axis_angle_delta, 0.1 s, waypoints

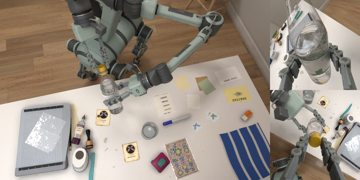R 425 280 235, 30 43 -85, 89 -45 9, 30. L 475 339 106, 61 -62 -50, -79 -39 -48, 59. Camera 654 531 810, -34 -15 -93, -51 86 5

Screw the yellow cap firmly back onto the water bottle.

right position: 0.2 0.4 -0.7; rotation: 0.56 0.04 -0.83 0.4; gripper: 2.0
left position: -0.1 0.0 0.2; rotation: 0.51 0.44 0.74 0.4; gripper: 5.4
